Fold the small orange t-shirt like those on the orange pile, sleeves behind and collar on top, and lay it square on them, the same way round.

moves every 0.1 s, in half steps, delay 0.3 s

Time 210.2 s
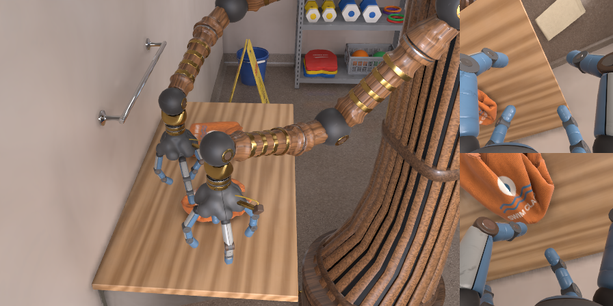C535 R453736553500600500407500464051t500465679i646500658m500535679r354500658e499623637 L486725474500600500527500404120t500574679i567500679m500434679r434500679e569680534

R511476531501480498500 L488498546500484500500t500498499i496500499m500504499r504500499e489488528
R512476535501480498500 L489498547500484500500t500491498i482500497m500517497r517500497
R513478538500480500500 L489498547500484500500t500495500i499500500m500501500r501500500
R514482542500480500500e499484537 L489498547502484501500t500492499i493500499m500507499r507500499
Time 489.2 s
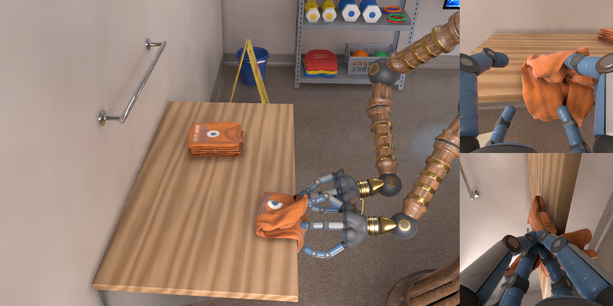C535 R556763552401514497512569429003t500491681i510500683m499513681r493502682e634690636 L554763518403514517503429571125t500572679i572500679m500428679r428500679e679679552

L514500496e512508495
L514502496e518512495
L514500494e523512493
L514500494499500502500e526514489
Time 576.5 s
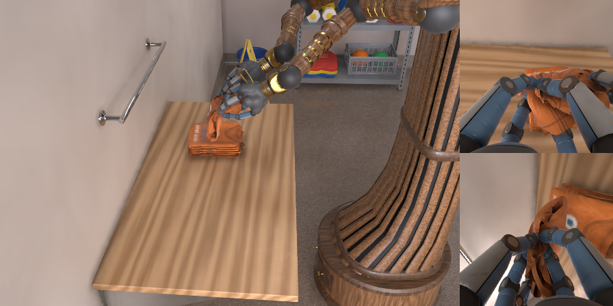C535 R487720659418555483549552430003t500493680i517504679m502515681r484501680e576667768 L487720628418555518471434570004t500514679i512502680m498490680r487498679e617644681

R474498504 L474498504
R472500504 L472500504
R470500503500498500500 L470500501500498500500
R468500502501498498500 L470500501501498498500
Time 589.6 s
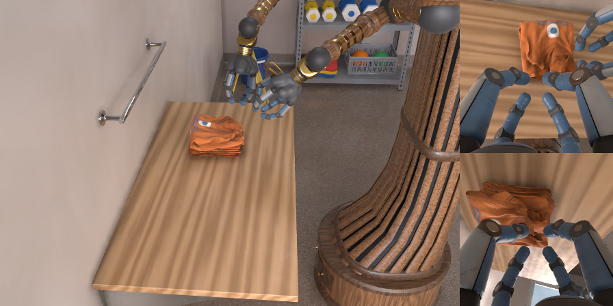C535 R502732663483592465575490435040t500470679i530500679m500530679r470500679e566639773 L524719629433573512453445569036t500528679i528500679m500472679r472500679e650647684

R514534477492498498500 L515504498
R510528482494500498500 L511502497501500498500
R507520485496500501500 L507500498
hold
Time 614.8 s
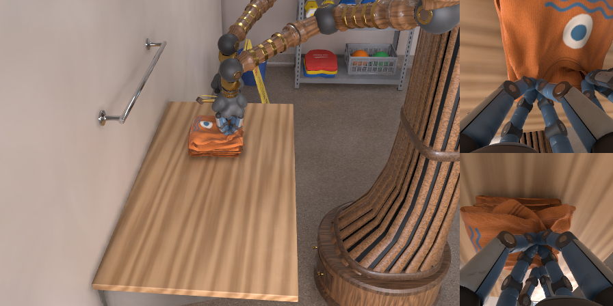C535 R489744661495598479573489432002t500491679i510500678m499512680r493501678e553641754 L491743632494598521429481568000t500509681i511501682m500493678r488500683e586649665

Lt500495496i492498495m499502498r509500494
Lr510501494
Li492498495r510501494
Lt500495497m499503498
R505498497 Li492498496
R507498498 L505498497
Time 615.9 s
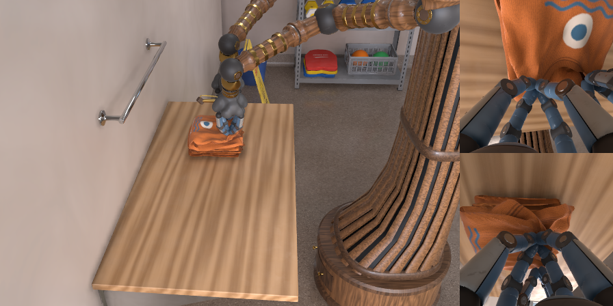C535 R491744661495598479572490432002t500491679i510500679m499512680r493501678e553641755 L492743632494598521429481568000t500509679i512500681m499491678r487500681e586649666

R513498498e498498499 L509500497
R511500497e498496499 L509500499r509501495
R511504499 L509504499i493498496
R508508500 L507508498
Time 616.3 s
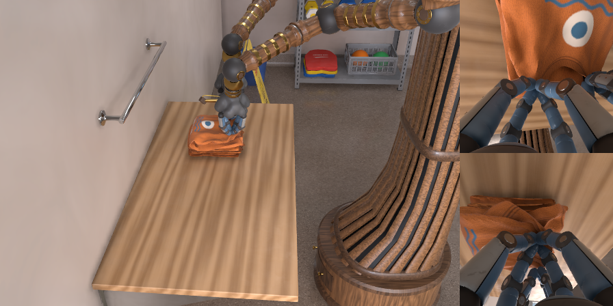C535 R494743661495598479573489432002t500491679i510500679m499512680r493501678e554641757 L494743632494598521429481568000t500510679i512499681m499491678r487500681e588649666

R508512500 L507512498t500493498i490499496m500505498r514501497
R506512500 L506510500t500484492i476499487m500518489r529501488
R504510499 L504508499t500475485i464500476m500530479r542501475
R504508499 L503506497t500473482i460500471m500533475r546501469
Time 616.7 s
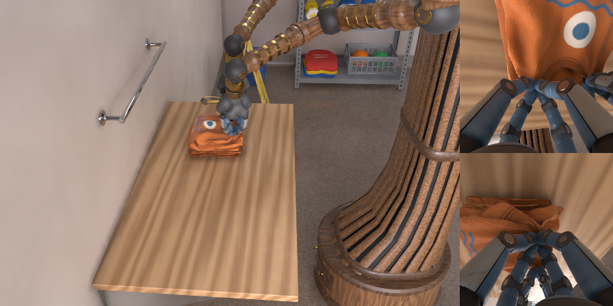C535 R495745661495598479573489432002t500491679i510500679m499512680r493501678e554642757 L495745632494598521429481568000t500509679i512499681m499490678r487500681e589650667

Lr546501468
Lt500474482i461501471m501533475
Lr546501468
hold
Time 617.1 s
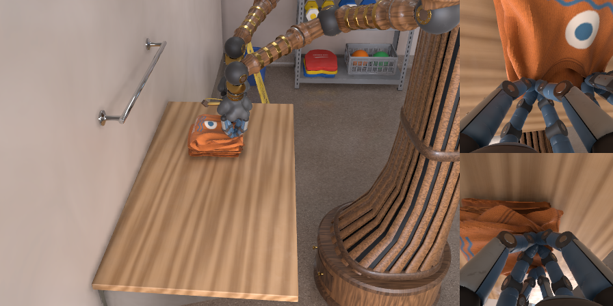C535 R496748662495598479573489432002t500491679i510500679m499512680r493501678e555643757 L496747632494598521429481568000t500507679i510498681m499492677r490500684e589651666

Rt500523485i468500476m501466475r531499477 L503500499t500475483i463501473m501532477r544500470
R503502499t500511491i481500486m501479485r517499487 L503504499t500487490i477501483m501518487r528500482
R503506499t500490500i504500496m501501495r494499497 L503506499t500508498i505501498m501495498r501500494
R501508496t500485500i517500500m501514499r480499502 L501508498t500516500i518501500m501482501r485500497
R501506496t500486501i518501501m502515500r482500502 L501506498t500516501r482499499
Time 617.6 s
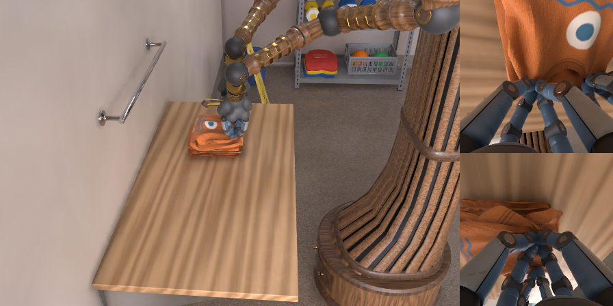C535 R496748662495598479573489432004t500489678i510499678m498513679r492501677e555643757 L496748633494598521429481568000t500509679i511499680m499492677r490500684e589651666

Rt500491501i515501503m501513502r487500503 Lt500512502i511500500r486500499
R503500499i507501502m500505501 Lt500505500m500494502
Ri502501501 Lm500496501r498500498
R503498499m500499500 L503500499m500496501
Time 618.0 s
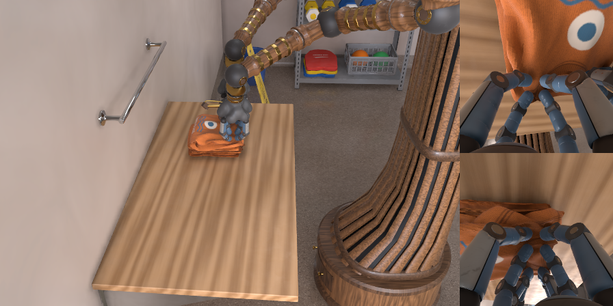C535 R496749661495598479573489432032t500475679i526500678m500526678r475500678e555644757 L496749632494598521429481568029t500525679i526500680m500476678r475500681e589652666

Ri499500500
hold
L503498497
hold
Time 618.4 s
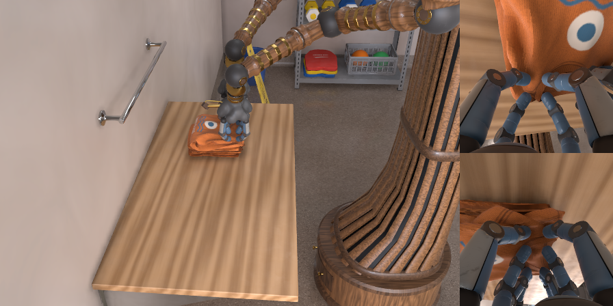C535 R496749662495598479573489432034t500474679i527500679m500527678r474500679e555644757 L496749632494598521429481568035t500527679i526500679m500472679r473500679e589652666

Lm500500501
Lm500501500
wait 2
Lm500501499
R503496499 Lt500504500i504500499m500497499r496500500
R503492499 L501492496t500510500i510500500m500491500r490500500
R502488501 L501486496t500514500i515500500m500486500r485500500
R501480503 L502480494t500516500i517500500m500483500r483500500
R503474503 L502476492t500517500i518500500m500482500r482500500
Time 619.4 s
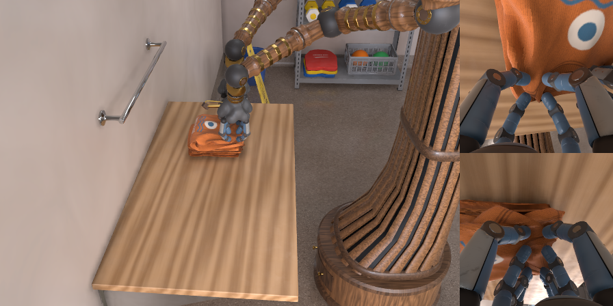C535 R496749662495598479573489432034t500473679i527500679m500527678r474500679e555644757 L496749632494598521429481568038t500529679i528500678m500471678r471500678e589652666

R505470506 L502470492t500517500i518500500m500482500r482500500e486484498
R504468508 L500466492t500517500i518500500m500482500r482500500e487480500
R502466507 L500464494t500517500i518500500m500482500r482500500
R502466507e498478506 L502466494499500502500t500516500i518500500m500483500r483500500
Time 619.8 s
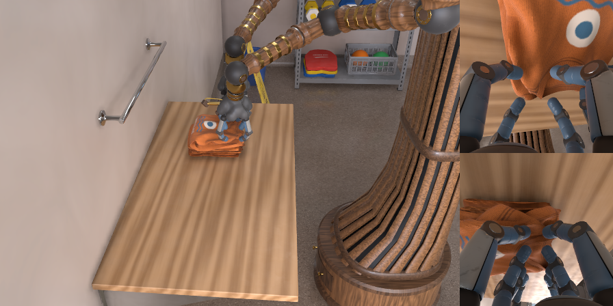C535 R496744663495598479572490432034t500473679i527500679m500527678r474500679e556641759 L496744631494598521429481568085t500553679i552500679m500448679r448500678e589649667

R501466509502500501500 L503466497499498510500i512500500m500488500
R501468511506500502500 L505466497497498518500
R498468512506500502500 L506466500493498521500
R496468513505500504500 L504466499493498521500
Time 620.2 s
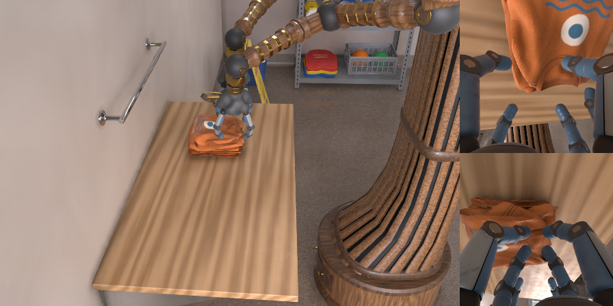C535 R496737665494598480573490432034t500473679i527500679m500527678r474500679e556636761 L496736630491597520429479567126t500573679i573500679m500428679r428500679e590646669

R491470514505500504500 L503468499495498522500
R489472513506500502500 L503470499495498522500
R488472513506500502500 L504470501495500522500
R485470514505500504500 L504468501495500523500
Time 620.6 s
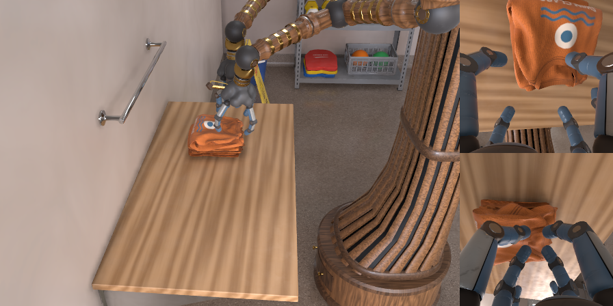C535 R494730669492598484573495432034t500473679i527500679m500527678r474500679e556631763 L496729630475595516432471567129t500574679i574500679m500426679r426500679e601646674

R484472518505502504500e497474501 L504468501493498523500
R483474520507502504500 L504470501493498521500
R481474519507500504500 L504472501495498522500
R482478517505500504500 L502474501496498520500
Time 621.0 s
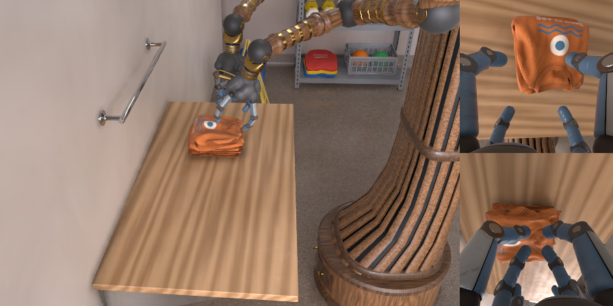C535 R491725672490599487573498431034t500473679i527500679m500527678r474500679e555626763 L495723631461591513437464568129t500574679i574500679m500426679r426500679e612648678

R484480516 L501478503497498518500
R487484515504500501500 L501482503495498515500
R489488509504500501500 L504486501496498511500
R492490504 L502488501500500508500
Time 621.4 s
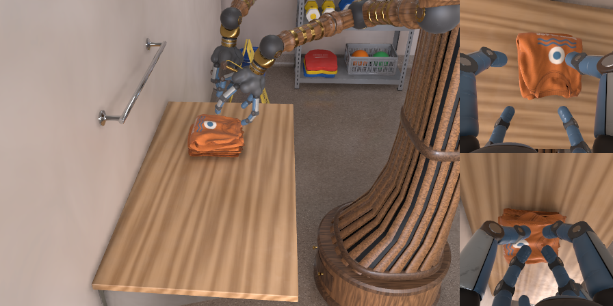C535 R487720677487599491572503431034t500473679i527500679m500527678r474500679e555622764 L495717631448585508441457569129t500574679i574500679m500426679r426500679e622651680

hold
hold
R502504501497500501500t500501500r501500500
R501510504494500500500t500505500i496500500m500496500r505500500 L501500498
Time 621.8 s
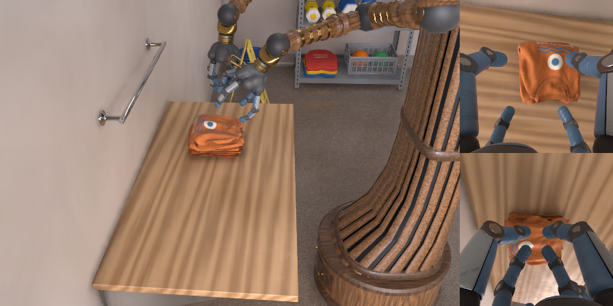C535 R484718679487599492572504431034t500473679i527500679m500527678r474500679e555621763 L495714632441581507444454569129t500574679i574500679m500426679r426500679e626653680

R500518508485498500500t500505500 L498500499
R499524510482498498500t500505500i495500500m500496500r505500500 L496498501
R498532512477498499500i495500500m500496500 L495498503
R496534511475496499500t500503498i496500498m500497498r504500498e535558528 L493498502
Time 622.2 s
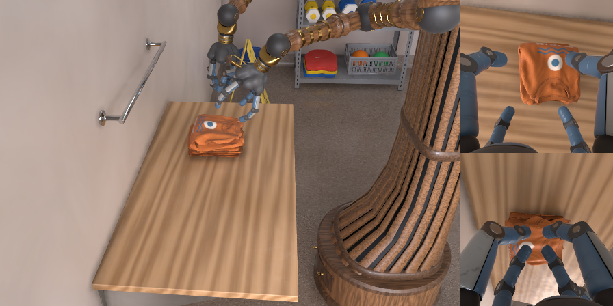C535 R484721680487598487573500431027t500477679i525500679m500524678r477500679e558624766 L494714632441581507444454569129t500574679i574500679m500426679r426500679e626653680

R497536510473496498500t500507497i491500496m500491496r510500495e535558523 L493498502
R496536507473498500500t500501500i499500500m500499500r501500500 L493498502
R498536506473498500500t500502499i496500499m500497499r503500499 L493498502
R498536506475498499500t500496502i503500503m500503503r495500503 L493498502
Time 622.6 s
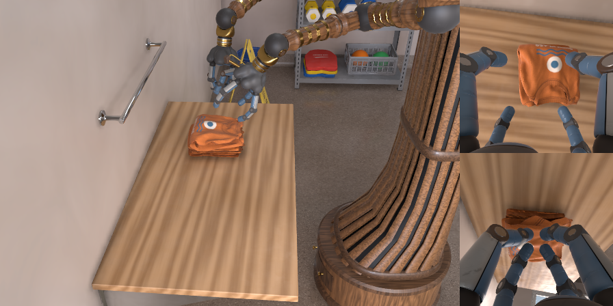C535 R483727682489595472574488434019t500481678i520500678m500520677r481500678e564636772 L493714633441581507444454569129t500574679i574500679m500426679r426500679e624653680

R496538505475498499500i503500502m500502502 L493498502
R497538501473498498500 L493498502
R498536499475498499500i501500500e521564486 L492498504
R499536497478498497500e515558480 L492498504
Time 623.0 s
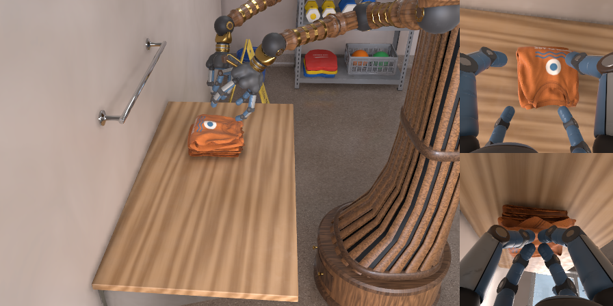C535 R482736683492587451575473440019t500481679i519500679m500519678r482500678e572651774 L490714634441581507444454569129t500574679i574500679m500426679r426500679e623652680

R497536495478498497500e510558474 L493498502
R499538491480498498500 L493500502
R497532491482500498500 L492498504
R499528491484500499500 L495498503
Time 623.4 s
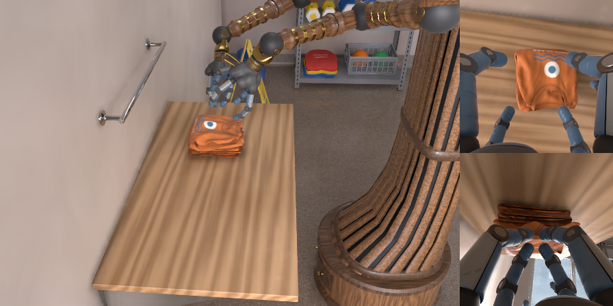C535 R481743682495578438575462446020t500480679i520500679m500520679r480500679e576664770 L489714635441581506444454569129t500574679i574500679m500426679r426500679e622652680

R500520494487500500500 L497498501
R502514494492500500500 L500498500
R501506496496500499500
hold
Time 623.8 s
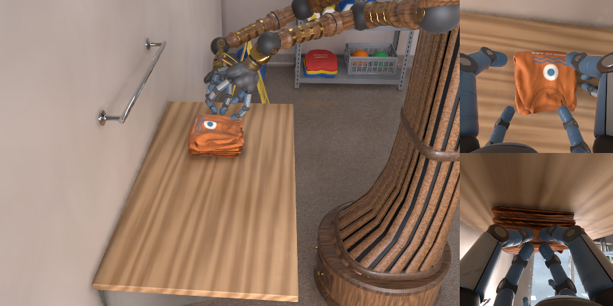C535 R480751680496568427575453453020t500480679i520500679m500520679r480500679e578673765 L487714636441581507444454569129t500574679i574500679m500426679r426500679e621652680

hold
hold
hold
hold
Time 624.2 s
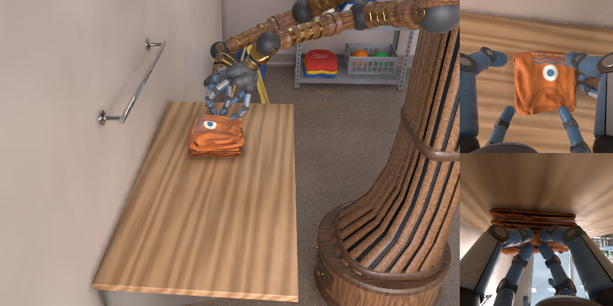C535 R480752680497567426575452454020t500480679i520500679m500520679r480500679e578674764 L486714636441581507444454569129t500574679i574500679m500426679r426500679e621652680

R501496498
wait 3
Rm500506500r494500500
hold
Rm500506500r494500500
Rm500506500r494500500
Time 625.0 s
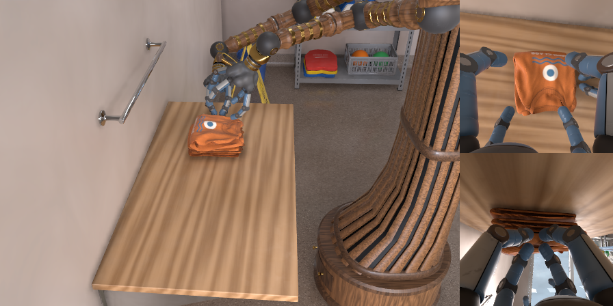C535 R480752680497567426575452454020t500480679i520500679m500520679r480500679e577674764 L486714636441581507444454569129t500574679i574500679m500426679r426500679e621652680

Rm500506500r494500500
Rm500506499r494500499
Rm500506499r494500499
Rm500506499r494500499
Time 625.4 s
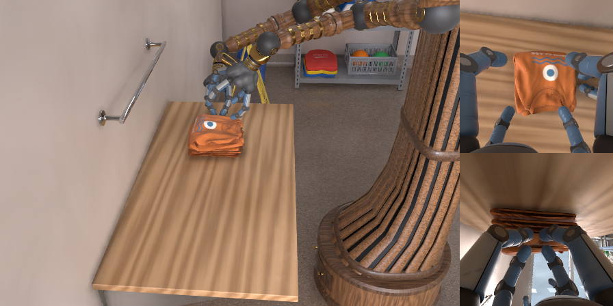C535 R480752680497567426575452454029t500480679i520500679m500528678r471500679e577674764 L486714636441581507444454569129t500574679i574500679m500426679r426500679e621652680

Rm500508500r493500500
Rm500509501r492500500
Rm500510501r491500501
Rm500510501r491500501
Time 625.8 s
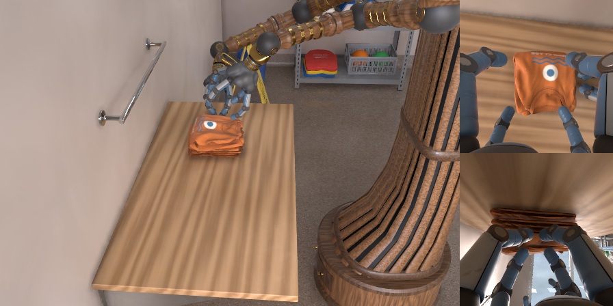C535 R480752680497567426575452454036t500480679i520500679m500536677r464500678e577674764 L486714636441581507444454569129t500574679i574500679m500426679r426500679e621652680

Rm500510501r490500501
R502498494m500510501r490500501
R503498490m500510500r490500500
R503498484m500510500r490500500
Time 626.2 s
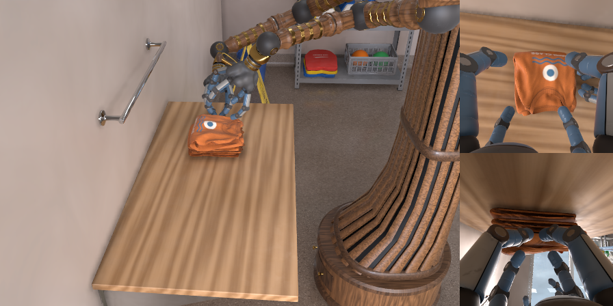C535 R480752680497567426575452454047t500480679i520500679m500547678r455500678e577674764 L486714636441581507444454569129t500574679i574500679m500426679r426500679e621652680

R502498482m500510500r490500500
R502498480r491500500
R502498480e488498490
R502498480m500502500e488498490
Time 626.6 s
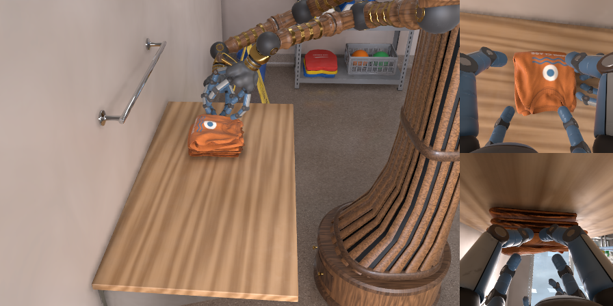C535 R480752678497567426575452454059t500480679i520500679m500559679r442500679e577675763 L486714636441581507444454569129t500574679i574500679m500426679r426500679e621652680

R502498480e490500491
R502498480
R502496482 L501498498
R501496484
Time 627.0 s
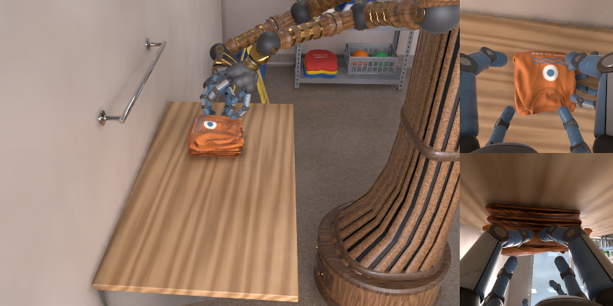C535 R480752673497567426575452454065t500480679i520500679m500564679r436500679e576674762 L486714636441581507444454569129t500574679i574500679m500426679r426500679e621652680

R502496486
hold
hold
hold
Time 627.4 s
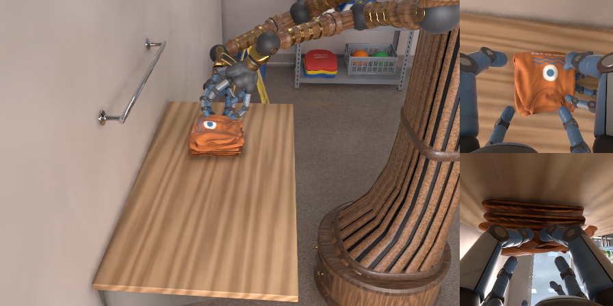C535 R480752670497567426575452454065t500480679i519500679m500564679r435500679e575675761 L486714636441581507444454569129t500574679i574500679m500426679r426500679e620652679

hold
R502498494
R500500492
R502500488
R502498486
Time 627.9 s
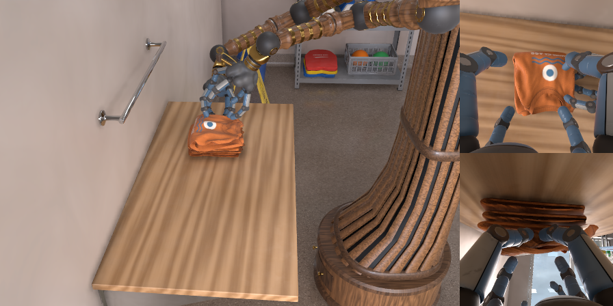C535 R480752670497567426575452454065t500480679i520500679m500564679r435500679e575675761 L486714636441581507444454569129t500574679i574500679m500426679r426500679e620652679

R502498488
R501498490
hold
hold
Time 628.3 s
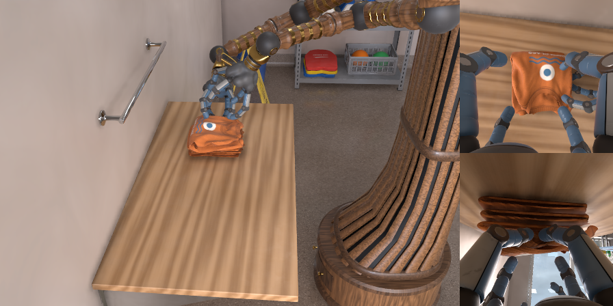C535 R480752668497567426575452454065t500480679i519500678m500564679r435500679e574675760 L486714636441581507444454569129t500574679i574500679m500426679r426500679e620652679

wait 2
R503498503
R503498511
R504498520
R504496526e502494507
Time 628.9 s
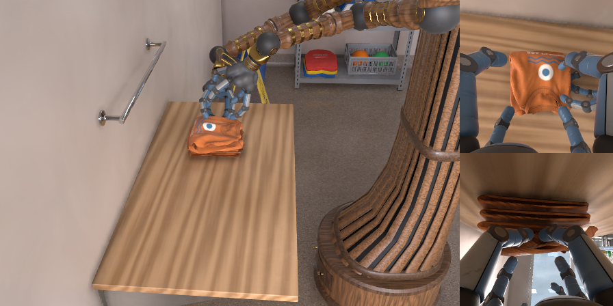C535 R480752667497567426575452454065t500480679i519500678m500564679r435500679e574675759 L486714636441581507444454569129t500574679i574500679m500426679r426500679e620652679

R506496529e501492509
R504494526
R503496516
hold
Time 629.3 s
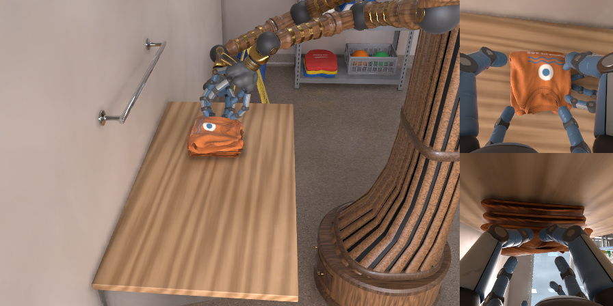C535 R480752672497567426575452454065t500480679i519500678m500564679r435500679e576674762 L486714636441581507444454569129t500574679i574500679m500426679r426500679e620652679

hold
R502496501t500495500i507500501m500492501r508500501 L500500494503502499500
R503494505t500482499i522500500m500477500r523500500 L497504491504502495500
R503492509t500476500i526500500m500484500r516500500 L494508486507502492500
